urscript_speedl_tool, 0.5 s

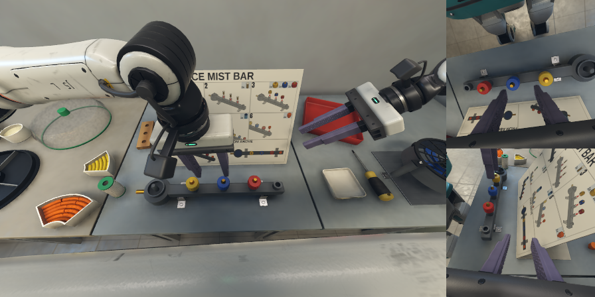R 237 322 276, -69 72 6, 8 0 100, 45. L -28 331 171, 14 99 5, -99 14 2, 58. Base. Head -3 54. Camera 483, 0 81 59, 100 0 0

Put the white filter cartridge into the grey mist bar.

speedl(in_tool([0.000, 0.000, 0.000, 0.00, 0.00, 0.00]), a=5) # right
rq_move(165) # right
speedl(in_tool([-0.050, 0.230, -0.016, 0.28, -0.04, -1.83]), a=5) # left
rq_move(139) # left
set_base([0.000, 0.000, 0.000])
set_head([0.00, 0.00])
